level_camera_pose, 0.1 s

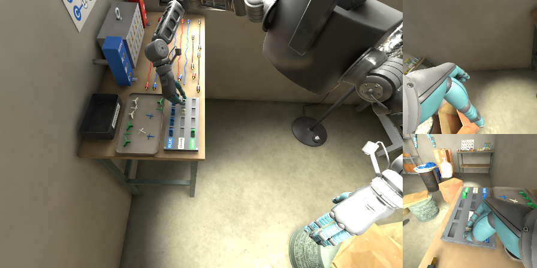R -42 670 553, 55 83 -1, -13 8 -99, 7, tips 15 30 124, 16 60 125, 7 44 66, -10 41 59. L 340 513 66, 0 100 0, 79 0 62, 96, tips 15 12 123, 21 -106 124, 4 -106 125, -13 -107 122. Camera 700, 5 87 50, 100 -5 0
R489667388555583499487508401007t500500500i500500500m500500500r500500500 L585628266500600500579500562096t500500500i500500500m500500500r500500500

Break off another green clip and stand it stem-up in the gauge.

R489667388555584499486508401006t500502501i500501500m500500503r500499505
